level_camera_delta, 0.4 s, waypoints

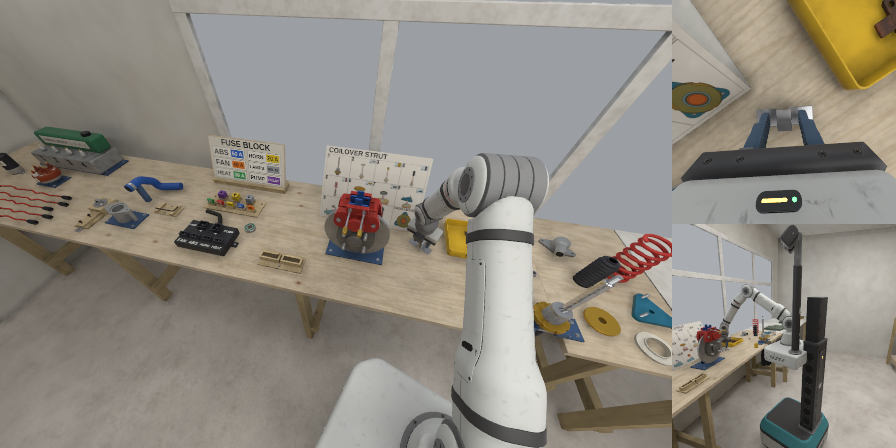R 336 733 576, 21 95 23, 73 0 -68, 41. Base. Head 31 48. Camera 765, 0 74 67, 100 0 0

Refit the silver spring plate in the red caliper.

R500501500500500500460 B500500500
